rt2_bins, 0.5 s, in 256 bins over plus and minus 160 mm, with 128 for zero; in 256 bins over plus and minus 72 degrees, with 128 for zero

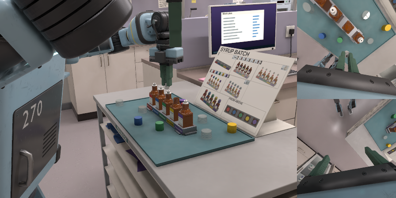R 426 -75 400, 0 0 -100, 0 100 0, 110. L 393 337 201, 0 -1 -100, 84 -54 0, 10. Base. Camera 425 -631 457, -10 95 -31, 100 9 -5

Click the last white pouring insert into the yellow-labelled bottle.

0 128 128 128 128 128 128 0 151 178 124 128 128 128 255 128 128 128
